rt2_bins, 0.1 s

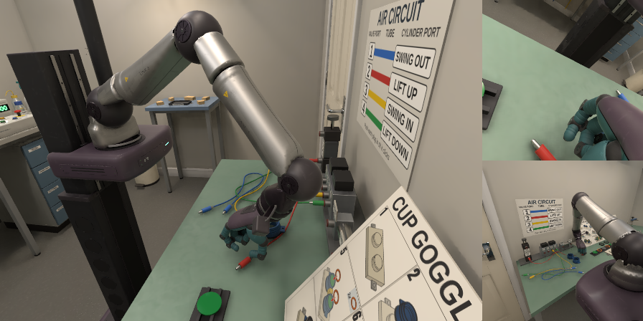R 470 -197 21, 0 -3 -100, -96 29 0, 15, tips 17 26 106, 18 68 107, 6 44 74, -10 40 66, -21 39 59. Base. Camera 585 -603 454, -23 87 -43, 97 22 -7

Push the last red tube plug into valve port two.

0 128 127 123 128 128 128 216 128 128 128 128 128 128 128 128 128 128 128 128 128 128 128 128 128 128
